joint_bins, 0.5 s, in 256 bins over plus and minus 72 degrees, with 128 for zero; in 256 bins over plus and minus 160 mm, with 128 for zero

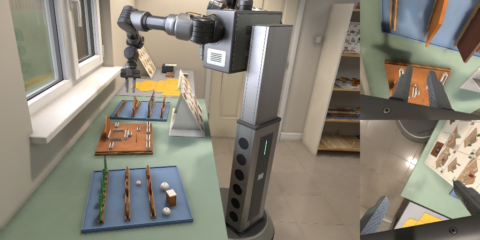R joints 113 16 -98 133 -74 16 -153, 372 -105 345, 0 0 -100, 0 100 0, 110. L joints 97 27 -130 80 -75 17 -80, 516 368 174, -26 22 -94, -63 -77 0, 26. Torso joints 834. Base. Camera -851 1136 636, 71 -59 -38, -63 -77 3

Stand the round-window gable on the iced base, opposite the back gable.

128 128 128 128 128 128 129 255 120 110 125 101 129 137 120 61 128 128 128 128
